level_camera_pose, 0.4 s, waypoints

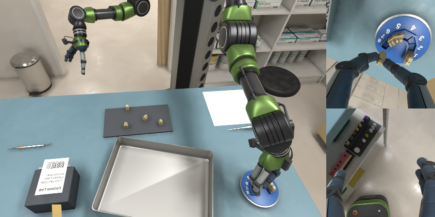R -427 662 873, -33 87 -36, -71 1 70, 126, tips 0 -75 146, 12 74 147, -12 74 147. L 322 620 244, -6 94 -35, 89 21 40, 16, tips 0 12 146, 12 -12 147, -12 -29 147. Base. Camera 703, 2 75 66, 100 -3 0
R393666468467587464429501570126t500500500i500500500m500500500 L580655311494594465589521540016t500500500i500500500m500500500 B500500500

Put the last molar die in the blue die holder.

R393666468467587464429502570126 L580656311494594465589521540001t500496499i500508497
